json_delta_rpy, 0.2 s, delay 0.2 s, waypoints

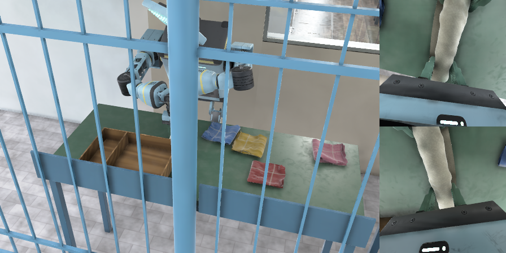R 523 27 25, -4 -1 -100, -12 99 0, 37. L 408 13 25, 11 0 -99, 11 -99 1, 37. Base. Camera 2002 533 1170, -79 -23 -58, -28 96 0

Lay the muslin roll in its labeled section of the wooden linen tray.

{"right": {"position": {"x": -0.1, "y": -0.8, "z": -5.3}, "rotation": {"roll": -0.1, "pitch": 0.3, "yaw": 0.0}, "grip": 0.25}, "left": {"position": {"x": 0.9, "y": -0.2, "z": -5.7}, "rotation": {"roll": 0.8, "pitch": 0.5, "yaw": -0.2}, "grip": 0.25}, "base": {"forward": -0.1, "left": -0.3, "turn_left": 0.0}}
